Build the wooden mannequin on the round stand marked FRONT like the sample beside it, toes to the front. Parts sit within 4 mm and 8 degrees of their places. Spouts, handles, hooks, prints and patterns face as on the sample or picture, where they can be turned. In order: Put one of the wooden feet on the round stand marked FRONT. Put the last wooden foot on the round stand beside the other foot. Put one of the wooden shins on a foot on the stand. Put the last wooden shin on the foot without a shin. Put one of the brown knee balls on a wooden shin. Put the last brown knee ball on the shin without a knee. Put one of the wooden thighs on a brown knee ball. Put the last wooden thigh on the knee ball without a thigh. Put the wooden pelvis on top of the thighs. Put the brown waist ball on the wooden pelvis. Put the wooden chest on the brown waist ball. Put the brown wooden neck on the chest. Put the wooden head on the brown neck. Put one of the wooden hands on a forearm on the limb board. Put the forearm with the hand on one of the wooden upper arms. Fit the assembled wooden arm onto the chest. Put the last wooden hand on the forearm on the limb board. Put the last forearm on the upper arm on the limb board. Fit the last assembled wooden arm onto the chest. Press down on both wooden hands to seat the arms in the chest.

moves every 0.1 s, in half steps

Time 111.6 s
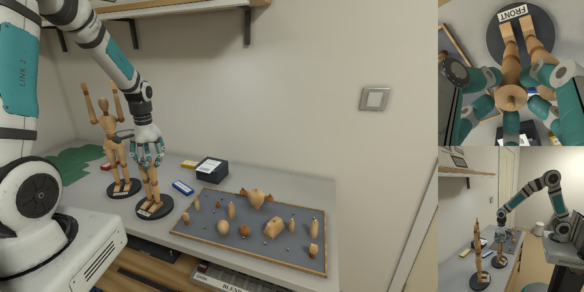C524 R437598435500600499520501598036t500473646i525492646m515520646r486520646l476492647e424469358

Rr498502500
Ri501500500
Rt500499500l499500500
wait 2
R507482494t500496500i504499500m502504500r497504500l496499500
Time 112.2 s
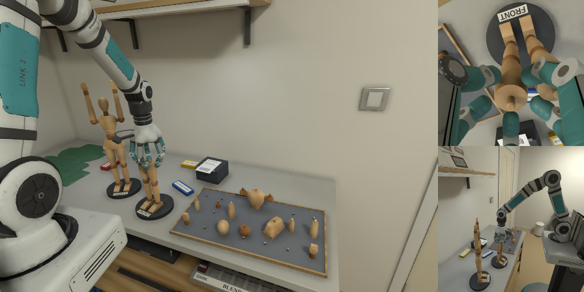C524 R437598435500600499520501598041t500471646i527491646m517523646r483523646l473491646e424469358

R514466492t500493500i507498500m504507500r495506500l493498500
R541464484502496499500t500490500i510497500m506509500r494509500l490497500
R568474475500490500500t500489500i511496500m507510500r493509500l489496500
R590488466500486500500t500489500i511496500m507510500r493510500l488496500
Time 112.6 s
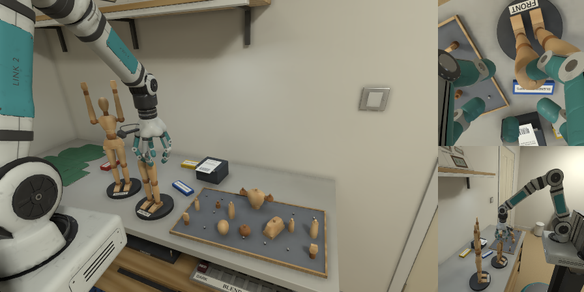C524 R445592432500600500516500599060t500461646i536488646m522531646r478531646l464488646e426468353

R602500463500480500500t500489500i512496500m507510500r493510500l488496500
R605512460500476500500t500490500i511497500m507509500r494509500l489497500
R605522460500474500500
R601530461499474498500
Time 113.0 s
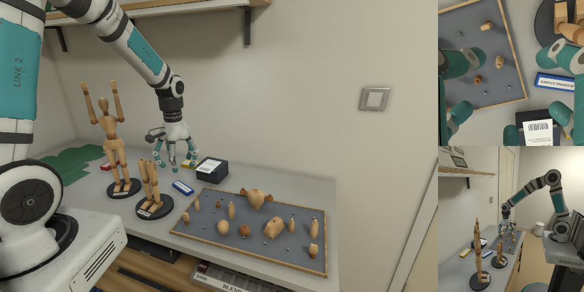C524 R467594425499600500500500600085t500449646i548485646m530541646r471541646l452484647e432468353

R599538462499472498500
R596542465499470498500
R596546465499470498500
R596546463501470498500
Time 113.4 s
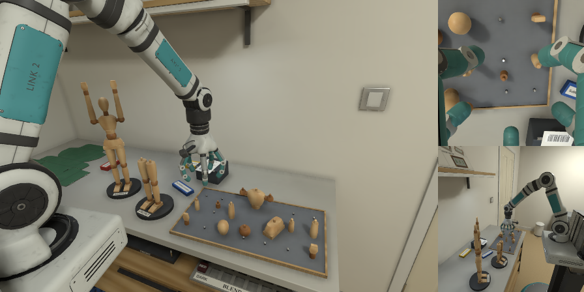C524 R488603418499600499479500598088t500448646i550484646m531542646r470542646l450484646e443472357

R596546463501470498500
R594546465499470498500
R594546465499470498500
R594546465500470500500
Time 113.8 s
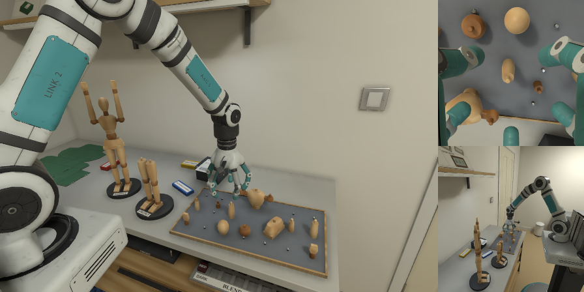C524 R506612411500600500460500592088t500448646i550484646m531542646r470542646l450484646e456479360

R594544463502472499500
R594544465501476498500
R594544465499478498500
R588544467499480498500
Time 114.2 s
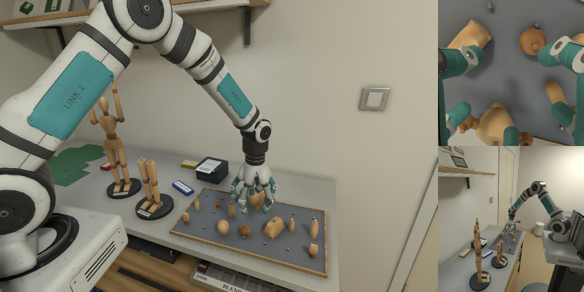C524 R529623403499600500441500581088t500448646i550484646m531542646r470542646l450484646e470489361

R579538470501484498500
R558528478501490498500
R537516485
R516506491
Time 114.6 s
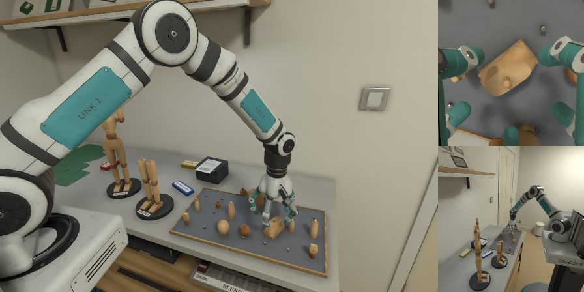C524 R542629399499600500435499576088t500448646i550484646m531542646r470542646l450484646e479497360

R503500497
hold
hold
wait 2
R496496499
